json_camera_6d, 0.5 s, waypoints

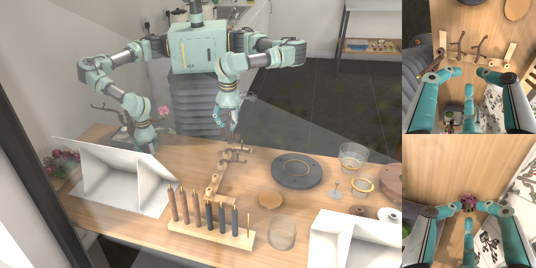R -222 87 1273, 8 82 57, -50 53 -69, 32, tips 0 -24 147, 21 12 147, -21 12 146. L 109 -39 1126, 8 82 57, 33 52 -79, 33, tips 0 24 146, 21 -12 147, -22 -12 147. Base. Camera 1577, -8 -82 -57
{"right": {"position": [-0.222, 0.087, 1.273], "rotation": [0.864, 0.224, -0.450, -0.496, 0.528, -0.690], "gripper": 0.032, "thumb": [0.000, -0.024, 0.147], "index": [0.021, 0.012, 0.147], "middle": [-0.021, 0.012, 0.146]}, "left": {"position": [0.109, -0.039, 1.126], "rotation": [0.941, -0.251, 0.226, 0.328, 0.520, -0.788], "gripper": 0.033, "thumb": [0.000, 0.024, 0.146], "index": [0.021, -0.012, 0.147], "middle": [-0.022, -0.012, 0.147]}, "base": [0.000, 0.000, 0.000]}

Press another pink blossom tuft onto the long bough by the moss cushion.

{"right": {"position": [-0.221, 0.095, 1.279], "rotation": [0.864, 0.224, -0.450, -0.496, 0.529, -0.689], "gripper": 0.033, "thumb": [0.000, -0.025, 0.147], "index": [0.021, 0.013, 0.147], "middle": [-0.021, 0.012, 0.146]}, "left": {"position": [0.109, -0.039, 1.126], "rotation": [0.941, -0.251, 0.226, 0.328, 0.520, -0.789], "gripper": 0.033, "thumb": [0.000, 0.024, 0.146], "index": [0.021, -0.013, 0.147], "middle": [-0.021, -0.013, 0.146]}, "base": [0.000, 0.000, 0.000]}
